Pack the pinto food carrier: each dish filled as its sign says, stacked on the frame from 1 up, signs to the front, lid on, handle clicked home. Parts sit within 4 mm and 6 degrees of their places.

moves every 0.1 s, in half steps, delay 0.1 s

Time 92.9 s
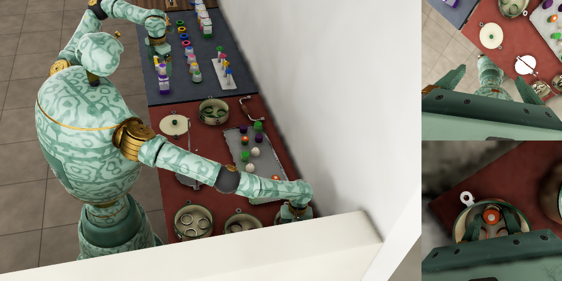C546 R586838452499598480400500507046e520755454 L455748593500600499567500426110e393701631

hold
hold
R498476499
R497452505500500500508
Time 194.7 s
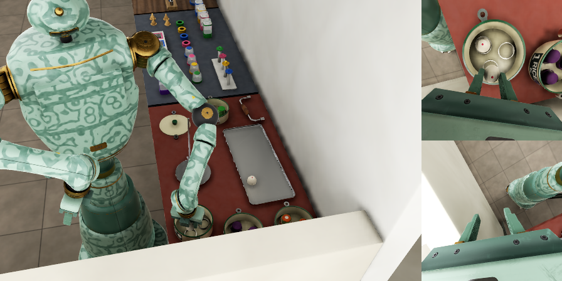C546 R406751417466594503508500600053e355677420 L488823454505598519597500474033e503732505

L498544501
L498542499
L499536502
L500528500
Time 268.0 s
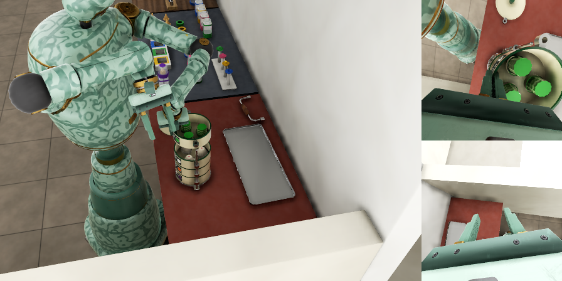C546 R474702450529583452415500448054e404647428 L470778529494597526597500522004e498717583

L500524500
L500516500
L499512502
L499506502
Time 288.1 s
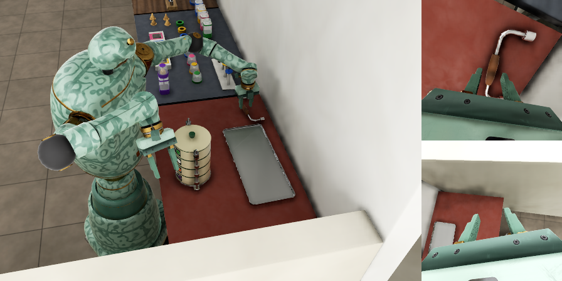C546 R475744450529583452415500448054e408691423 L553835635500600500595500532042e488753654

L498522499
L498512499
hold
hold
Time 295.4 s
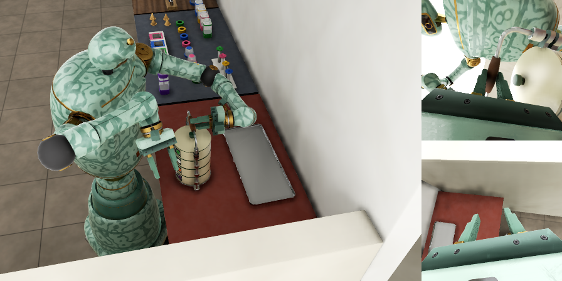C546 R474744450529583452415500448054e408691423 L488767531402501482501600500021e508764606

hold
hold
hold
hold
hold
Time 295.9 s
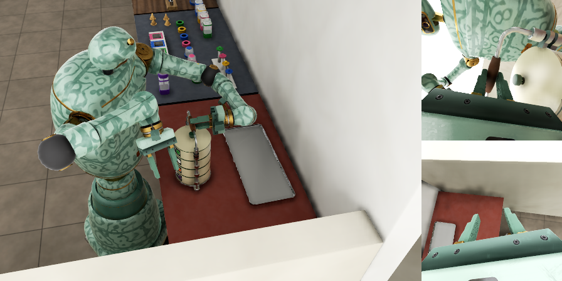C546 R474744450529583452415500448054e408691423 L488767531402503482503600500021e508763606

hold
L498498499500500500521
hold
hold
hold
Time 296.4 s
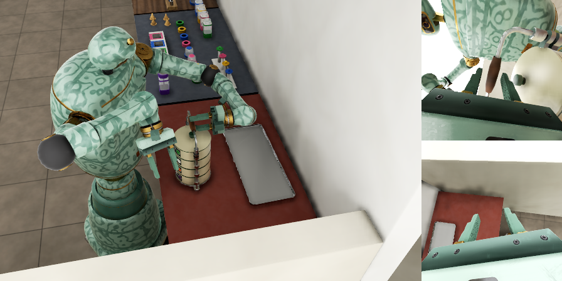C546 R474744450529583452415500448054e408691423 L487766531402503482503600500042e508763606

L501502502
L517500505
L537498508
L551496509
L557492511500500500528
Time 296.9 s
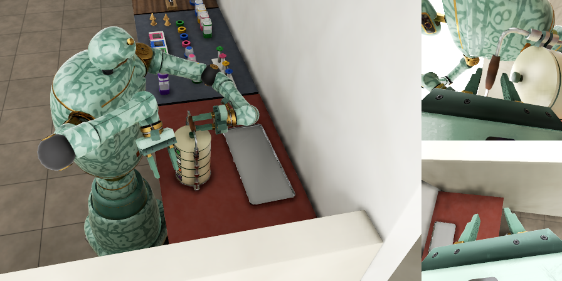C546 R474744450529583452415500448054e408691423 L491766532402503481503600500042e508762605

L557484513
L551478511
L539478508
L524484504
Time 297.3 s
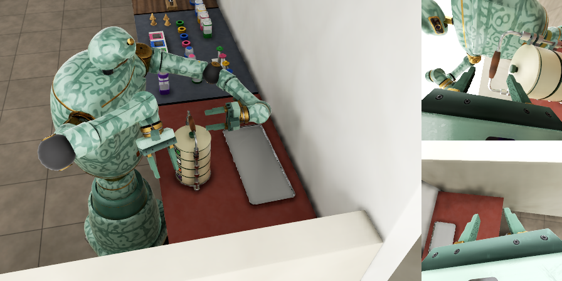C546 R474744450529582452415500448054e408691423 L504764534402503481503600500070e510755600

L510492503
hold
L500498500
hold
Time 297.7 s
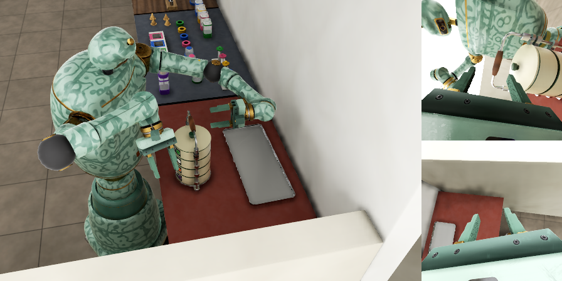C546 R474744450529583452415500448054e408691423 L507762535402503481503600500070e511752597

hold
hold
hold
hold
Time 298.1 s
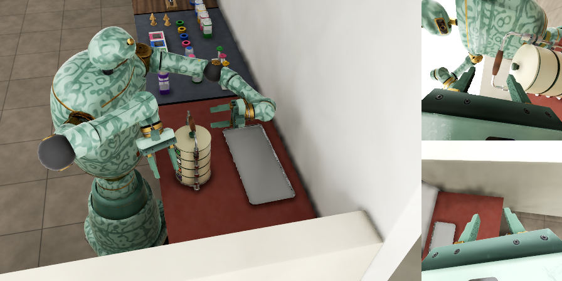C546 R474744450529583452415500448054e408691423 L507761534402503481503600500070e511751597

hold
hold
hold
hold
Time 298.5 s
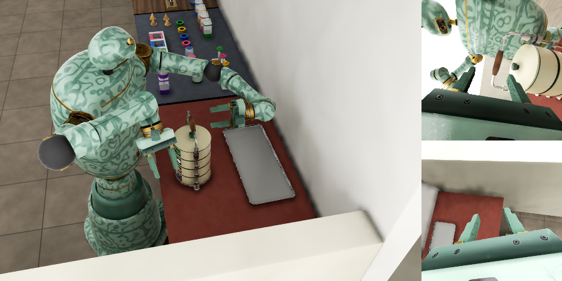C546 R474744450529583452415500448054e408691423 L507761534402503481503600500070e511751597

done
